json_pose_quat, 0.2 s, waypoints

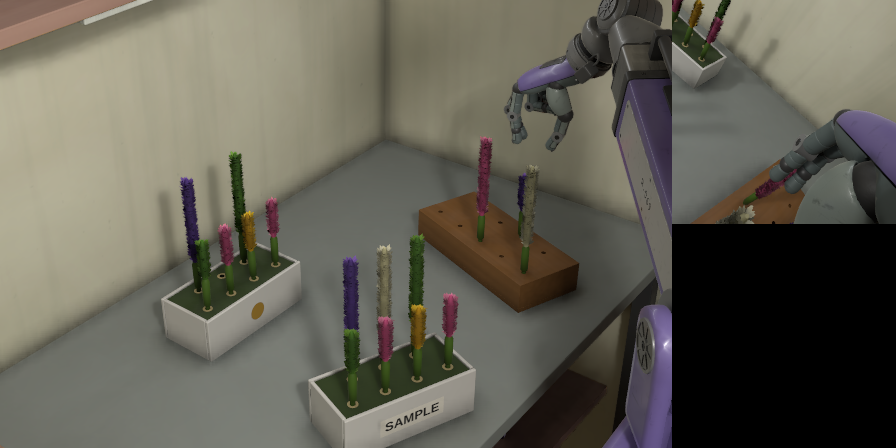R 465 -381 289, 0 0 -100, 100 1 0, 34, tips 15 23 122, 24 72 123, 7 72 123, -9 32 78, -18 33 70. Camera -139 899 986, 52 -68 -52, -80 -59 -2
{"arm": {"position": [0.465, -0.381, 0.289], "rotation": [0.002, -0.705, -0.709, -0.001], "gripper": 0.034, "thumb": [0.015, 0.023, 0.122], "index": [0.024, 0.072, 0.123], "middle": [0.007, 0.072, 0.123], "ring": [-0.009, 0.032, 0.078], "little": [-0.018, 0.033, 0.070]}}

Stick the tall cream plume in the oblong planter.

{"arm": {"position": [0.466, -0.381, 0.276], "rotation": [0.002, -0.708, -0.706, -0.001], "gripper": 0.035, "index": [0.024, 0.073, 0.123], "middle": [0.006, 0.072, 0.123], "ring": [-0.009, 0.031, 0.077], "little": [-0.018, 0.032, 0.071]}}
